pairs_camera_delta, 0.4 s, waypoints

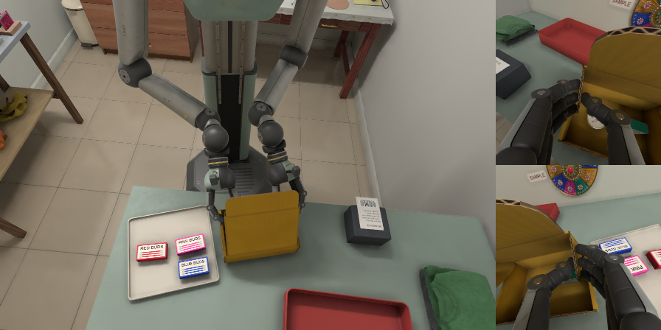R -69 153 835, 11 99 0, -99 11 2, 0, tips 0 -10 145, 23 4 147, 0 6 146, -23 8 146. L 136 130 863, 29 95 7, -91 30 -28, 0, tips 0 11 145, 23 -5 146, 0 -6 146, -23 -6 147. Base. Camera 942, 6 -53 -84

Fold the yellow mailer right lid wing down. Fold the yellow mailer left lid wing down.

R: position x=-6 y=+1 z=+30 rotation rx=-13.9 ry=-1.9 rz=-8.8 thumb thumb_x=+0 thumb_y=+10 thumb_z=-5 index index_x=+0 index_y=-3 index_z=-2 middle middle_x=+0 middle_y=-5 middle_z=-1 ring ring_x=+0 ring_y=-4 ring_z=-1 | L: position x=-3 y=-2 z=+30 rotation rx=-15.1 ry=+4.7 rz=+3.0 thumb thumb_x=+0 thumb_y=-7 thumb_z=-3 index index_x=+0 index_y=+4 index_z=-1 middle middle_x=+0 middle_y=+2 middle_z=-1 ring ring_x=+0 ring_y=+6 ring_z=-2 | base forward=+0 left=+0 turn_left=+0.0
